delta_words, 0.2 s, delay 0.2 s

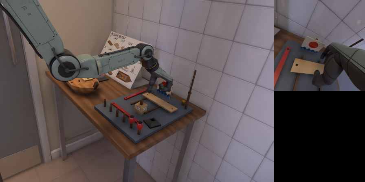R 161 454 872, 0 100 0, 93 0 36, 33, tips 21 20 132, 21 92 133, 8 52 89, -13 48 80. Base. Camera 1372, 5 46 89, 100 -10 0

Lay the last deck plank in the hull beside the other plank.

R down 5 away 1 ccw 16 open 1t500500500i500500500m500500499r500500500 B500500500
